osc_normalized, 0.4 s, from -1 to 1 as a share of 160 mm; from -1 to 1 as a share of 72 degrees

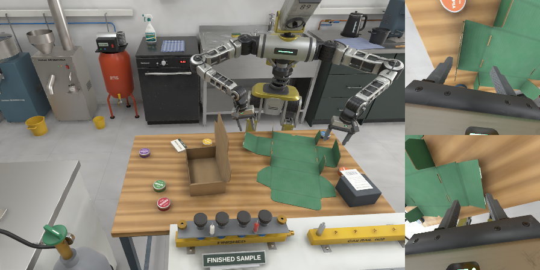R 389 -142 105, 1 31 -95, -2 -95 -31, 55. L 402 291 112, -1 -11 -99, -3 -99 11, 80. Base. Camera 1501 -129 883, -78 -18 -61, -23 97 1

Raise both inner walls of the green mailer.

[0.000, 0.087, -0.361, 0.072, 0.000, -0.002, 0.00, -0.002, -0.027, -0.459, 0.026, -0.003, 0.001, -0.45, 0.000, 0.000, 0.000]
